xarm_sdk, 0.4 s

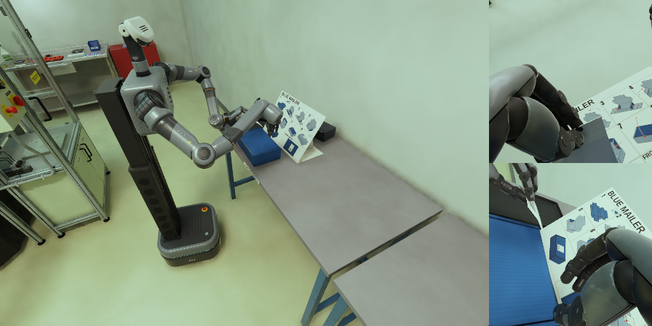R 619 -149 1092, 1 16 -99, 41 90 15, 24, tips 17 27 124, 25 67 125, 6 67 125, -14 67 121. L 562 58 1075, 87 -11 -47, -48 -3 -88, 0, tips 17 -39 123, 24 -52 124, 6 -51 125, -12 -45 120. Base. Camera 304 -1125 1737, 13 76 -64, 98 -21 -5
right.set_servo_cartesian([619.2, -149.2, 1091.9, 171.2, -3.0, 156.0])
right.set_gripper_position(215)
right.move_thumb(16.6, 26.5, 123.7)
right.move_index(25.4, 67.5, 124.6)
right.move_middle(5.6, 67.3, 124.6)
right.move_ring(-14.4, 67.3, 120.9)
left.set_servo_cartesian([561.5, 57.7, 1074.8, -118.3, -4.5, -94.8])
left.set_gripper_position(0)
left.move_thumb(16.9, -39.1, 122.5)
left.move_index(23.9, -51.7, 124.3)
left.move_middle(5.6, -50.7, 124.8)
left.move_ring(-12.4, -45.2, 120.1)
base.move(0.0, 0.0, 0.0)

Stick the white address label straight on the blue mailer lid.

right.set_servo_cartesian([623.0, -187.3, 1073.6, 165.0, -0.5, 165.7])
right.set_gripper_position(214)
right.move_thumb(16.9, 27.2, 124.1)
right.move_index(25.1, 66.8, 124.1)
right.move_ring(-14.1, 67.4, 120.9)
left.set_servo_cartesian([556.7, -25.0, 1071.5, -112.6, -5.7, -96.5])
left.move_thumb(18.0, -48.2, 119.5)
left.move_index(22.9, -44.2, 121.2)
left.move_middle(5.6, -45.6, 122.3)
left.move_ring(-12.8, -45.6, 119.9)
